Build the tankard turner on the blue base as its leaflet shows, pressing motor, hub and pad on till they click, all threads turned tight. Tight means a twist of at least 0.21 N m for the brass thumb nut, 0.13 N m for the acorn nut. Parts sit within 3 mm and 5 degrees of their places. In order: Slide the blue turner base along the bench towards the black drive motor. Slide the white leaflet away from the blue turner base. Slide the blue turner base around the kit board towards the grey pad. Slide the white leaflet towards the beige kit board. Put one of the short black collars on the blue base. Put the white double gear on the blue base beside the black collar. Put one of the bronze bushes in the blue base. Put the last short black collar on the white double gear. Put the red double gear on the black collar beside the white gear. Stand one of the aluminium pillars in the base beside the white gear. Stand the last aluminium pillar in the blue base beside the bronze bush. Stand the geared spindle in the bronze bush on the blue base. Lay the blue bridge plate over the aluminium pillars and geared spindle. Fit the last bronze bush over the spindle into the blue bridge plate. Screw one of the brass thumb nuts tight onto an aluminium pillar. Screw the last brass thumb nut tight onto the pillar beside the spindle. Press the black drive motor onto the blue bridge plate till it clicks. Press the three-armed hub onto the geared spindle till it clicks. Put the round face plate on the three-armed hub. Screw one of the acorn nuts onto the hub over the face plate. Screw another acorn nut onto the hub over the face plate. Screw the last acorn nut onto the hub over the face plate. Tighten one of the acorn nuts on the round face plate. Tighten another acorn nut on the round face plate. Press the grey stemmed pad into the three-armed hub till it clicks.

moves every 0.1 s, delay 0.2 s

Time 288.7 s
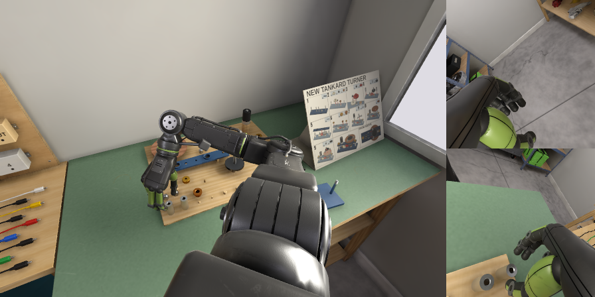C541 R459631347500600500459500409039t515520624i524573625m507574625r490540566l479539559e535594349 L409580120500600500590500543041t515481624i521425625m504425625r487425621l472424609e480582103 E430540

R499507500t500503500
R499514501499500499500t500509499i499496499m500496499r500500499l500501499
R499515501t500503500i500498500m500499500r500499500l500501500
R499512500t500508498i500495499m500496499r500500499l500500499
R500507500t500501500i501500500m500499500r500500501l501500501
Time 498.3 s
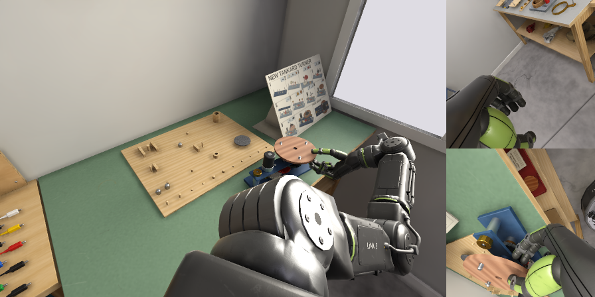C540 R576626387414503552498600491023t515528625i524565626m506566625r490540566l479539559e575604301 L408580120500600500590500543041t515481624i521425625m504425625r487425621l472424609e479582104 E430540

R513498492
R512493492
R508482494
R504473497
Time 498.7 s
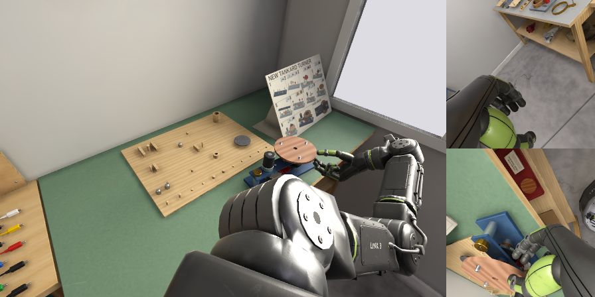C540 R581625384415503552498600491023t515528625i524565626m506566625r490540566l479539559e576602300 L408579120500600500590501543041t515481624i521425625m504425625r487425621l472424609e479582104 E430540

R502468498
R502470498
R502476499
R500484500
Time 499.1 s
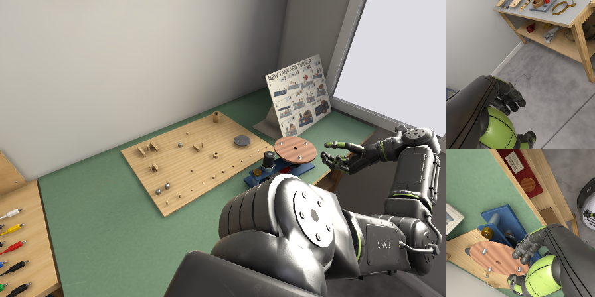C540 R583613382415503552498600491023t515528625i524565626m506566625r490540566l479539559e580597299 L408580120500600500590500543041t515481624i521425625m504425625r487425621l472424609e479582104 E430540

R499492500
hold
hold
hold
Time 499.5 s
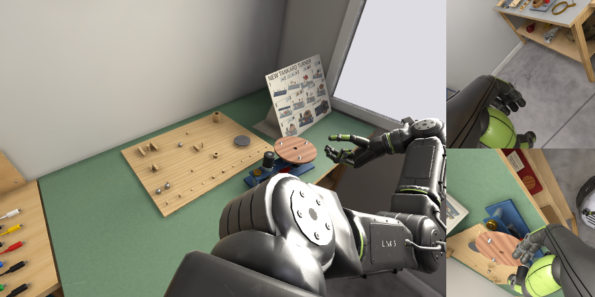C540 R584609382415503552498600491023t515528625i524565626m506566625r490540566l479539559e581596299 L408580120500600500590500543041t515481624i521425625m504425625r487425621l472424609e479582104 E430540

Rt500498501i499503501m500498499
Rt500488502i498515503m499489491
Rt500474501i497529501m499481475
Rt500466498i494534497m500482461
Rt500471497i494526496m501491462
Ri494513497m501497479
Rm501498492
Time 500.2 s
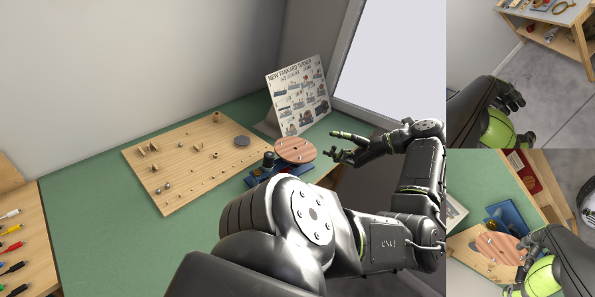C540 R584609382415503552498600491056t515500625i519597626m505545592r490540566l479539559e580596299 L408580120500600500590500543041t515481624i521425625m504425625r487425621l472424609e479582104 E430540

Rm500499495
Ri500501500
hold
hold
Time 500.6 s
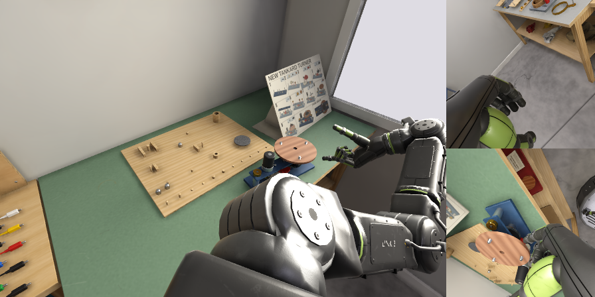C540 R584609382415503552498600491071t515488623i515605624m506543576r490540566l479539559e580596299 L408580120500600500590501543041t515481624i521425625m504425625r487425621l472424609e479582104 E430540

R499489500t500506501i500497501
R497478500t500516501i499488501
R484473499
R469475498t500512500i500488500
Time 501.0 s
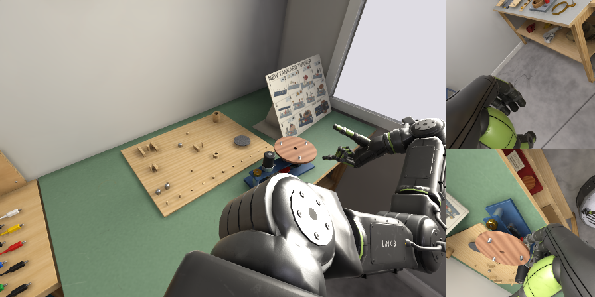C540 R584606382415503552498600491067t515491624i515603625m506544574r490540566l479539559e581594299 L408579120500600500590501543041t515481624i521425625m504425625r487425621l472424609e479582103 E430540

R453483496t500513500i500489500
R443492495t500515500i500488500
R439497495t500514500i500488500
R439500495t500509500i500489500e483524494
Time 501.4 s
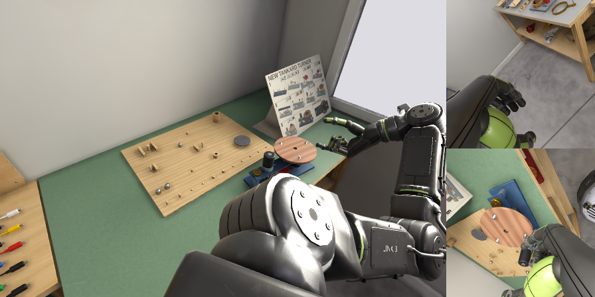C540 R568597381415503552498600491041t515509624i515586625m506544574r490540566l479539559e578601295 L408580120499600500590501543041t515481624i521425625m504425625r487425621l472424609e479582104 E430540

R439503495t501502500i501496500e482524496
R440505495t501513497i502485497m500500498r500500498l500500498e482521497
R440507496500498500500t500499500i500497500m501500500r499500500l501500500
R440508496502495498500t501513497i501484497m500500498r500500498l500500499
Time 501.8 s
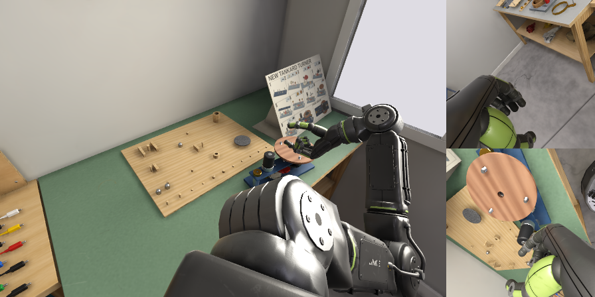C540 R543597379415503552498600491024t515520624i515575625m506544574r490540566l479539559e571611293 L408579120500600500590500543041t515481624i521425625m504425625r487425621l472424609e479582104 E430540

R442510497506487493500t500496501i499503501m500500501r500500501l500500501
R445511499510478488500i499504501l500500501
R451511501513472486500t499493502
R459511502515470486500
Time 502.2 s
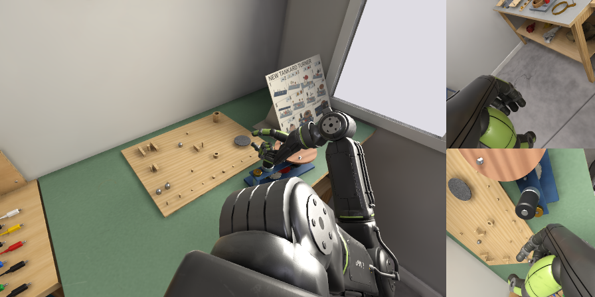C540 R517601376409506540506600498013t516527623i516566624m506544573r490540565l478539559e567614297 L408580120500600500590500543041t515481624i521425625m504425625r487425621l472424609e480582104 E430540

R465510502517469486500
R467509502518468487500
R470508503518468488500
R471507502518468490500
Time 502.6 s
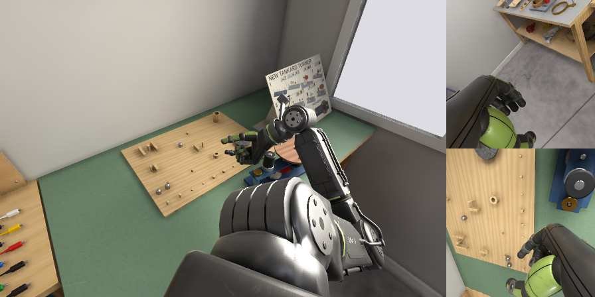C540 R499606375402522500521594528021t515522625i515572626m506544574r490540566l479539559e566610309 L409580120500600500590500543041t515481624i521425625m504425625r487425621l472424609e480582103 E430540

R473507502519468491500
R474507502520469492500
R475507501521469492500
R475506500521469493500
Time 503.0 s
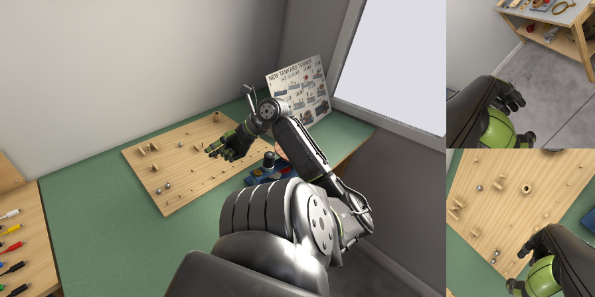C540 R488611374416541464511578561021t515521625i515572626m506544574r490540566l479539559e564605321 L409580120500600500590500543041t515481624i521425625m504425625r487425621l472424609e480582103 E430540

R476506500520469494500
R476506500521469495500
R476506499521469495500
R477506498521470496500
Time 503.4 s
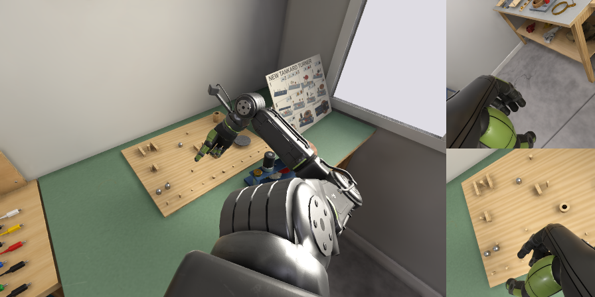C540 R478614373443562446483555581021t515521625i515572626m506544574r490540566l479539559e560599331 L409579120500600500590501543041t515481624i521425625m504425625r487425621l472424609e480582103 E430540

R477507497522469497500
R478507497522470497500
R478507497523470497500
R479507496523470498500
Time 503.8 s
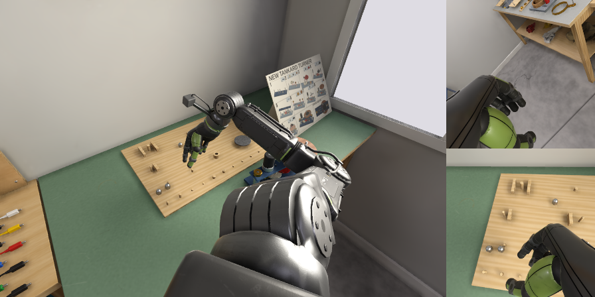C541 R470618372473582450447531579021t515521625i515572626m506544574r490540566l479539559e556594338 L409579120500600500590500543041t515481624i521425625m504425625r487425621l472424609e480582103 E430540

R479508496522470498500e494487512
R479509495522470498500
R479512495523470499500
R478515495521472500500
